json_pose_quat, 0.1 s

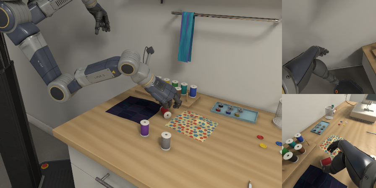R 616 -324 968, 22 49 -84, 83 -55 -10, 59, tips 15 10 124, 24 83 125, 6 84 126, -10 40 66, -21 39 60. L 383 92 1171, 4 -6 -100, -46 -88 4, 96, tips 15 12 123, 21 -106 124, 4 -106 125, -13 -107 122, -28 -104 102. Camera 401 -1060 1364, 14 89 -43, 99 -15 0
{"right": {"position": [0.616, -0.324, 0.968], "rotation": [0.175, -0.852, -0.442, -0.219], "gripper": 0.059, "thumb": [0.015, 0.010, 0.124], "index": [0.024, 0.083, 0.125], "middle": [0.006, 0.084, 0.126], "ring": [-0.010, 0.040, 0.066], "little": [-0.021, 0.039, 0.060]}, "left": {"position": [0.383, 0.092, 1.171], "rotation": [0.026, 0.970, -0.239, 0.025], "gripper": 0.096, "thumb": [0.015, 0.012, 0.123], "index": [0.021, -0.106, 0.124], "middle": [0.004, -0.106, 0.125], "ring": [-0.013, -0.107, 0.122], "little": [-0.028, -0.104, 0.102]}}

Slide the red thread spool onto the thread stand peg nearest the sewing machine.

{"right": {"position": [0.618, -0.327, 0.968], "rotation": [0.212, -0.787, -0.530, -0.234]}}
